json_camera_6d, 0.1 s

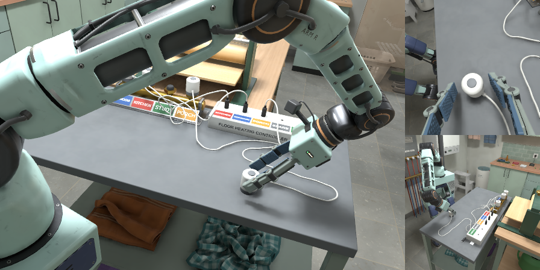R 123 90 772, -66 50 56, 30 -50 81, 66. Base. Camera 538, 8 -83 -55
{"arm": {"position": [0.123, 0.090, 0.772], "rotation": [-0.689, -0.703, -0.176, 0.305, -0.502, 0.810], "gripper": 0.066}, "base": [0.000, 0.000, 0.000]}

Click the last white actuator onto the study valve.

{"arm": {"position": [0.117, 0.095, 0.777], "rotation": [-0.690, -0.702, -0.175, 0.305, -0.502, 0.809], "gripper": 0.066}, "base": [0.000, 0.000, 0.000]}
